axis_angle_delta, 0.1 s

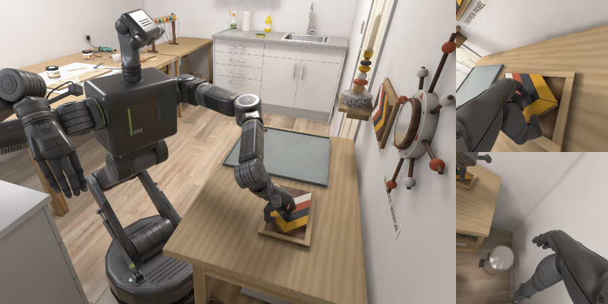R 333 -341 257, 0 0 -100, 100 0 0, 96, tips 15 -12 123, 21 106 124, 4 106 125, -13 107 122, -28 104 102. L 633 113 20, 3 -2 -100, -33 -94 1, 14, tips 17 -26 107, 17 -66 108, 7 -45 63, -10 -42 56, -22 -42 51. Base. Camera 964 -464 663, -59 61 -53, 71 71 2

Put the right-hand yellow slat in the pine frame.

right position: 0.0 0.0 0.0
left position: 0.0 0.0 0.9; gripper: 2.1; thumb: -0.1 0.6 0.1; index: -0.1 -0.6 0.0; middle: 0.0 0.1 0.4; ring: 0.0 0.2 0.2; little: 0.0 0.1 0.1
base: 0.0 0.0 0.0
